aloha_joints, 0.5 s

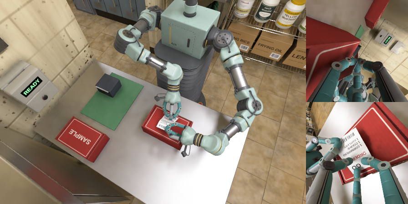R joints 110 -6 -111 106 -140 74 78, 483 167 113, 56 27 -79, -70 -35 -62, 24, tips 0 -20 146, 17 10 146, -17 10 147. L joints 57 51 -54 78 -64 78 -40, 561 193 124, 11 -95 -29, 88 -5 48, 0, tips 0 6 147, 6 -5 147, -6 -3 146. Torso joints 362. Base. Camera 828 348 985, -37 -31 -88, -55 83 -7
[1.002, 0.885, -0.950, 1.358, -1.119, 1.367, -0.698, 0.00, 0.000, 0.006, 0.147, 0.006, -0.005, 0.147, -0.006, -0.003, 0.146, 1.915, -0.105, -1.935, 1.848, -2.437, 1.294, 1.361, 0.17, 0.000, -0.020, 0.146, 0.017, 0.010, 0.146, -0.017, 0.010, 0.147, 0.362, 0.000, 0.000, 0.000]

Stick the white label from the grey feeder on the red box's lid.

[1.003, 0.883, -0.952, 1.352, -1.120, 1.370, -0.700, 0.02, 0.000, -0.007, 0.139, -0.012, 0.007, 0.134, 0.009, 0.005, 0.136, 1.878, -0.110, -1.959, 1.837, -2.477, 1.286, 1.377, 0.17, 0.000, -0.020, 0.146, 0.018, 0.010, 0.147, -0.018, 0.010, 0.147, 0.362, 0.000, 0.000, 0.000]
